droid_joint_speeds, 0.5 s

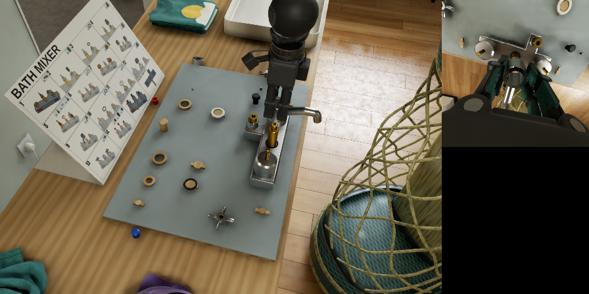R joints 118 31 43 129 -89 -51 119, 543 -95 182, 0 0 -100, -53 -85 0, 35. Torso joints 816. Camera 845 462 797, -18 -60 -78, -96 29 0

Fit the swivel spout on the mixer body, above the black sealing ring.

[-0.09, -0.02, -0.03, -0.02, -0.12, 0.04, 0.09, 0.77, 0.004]
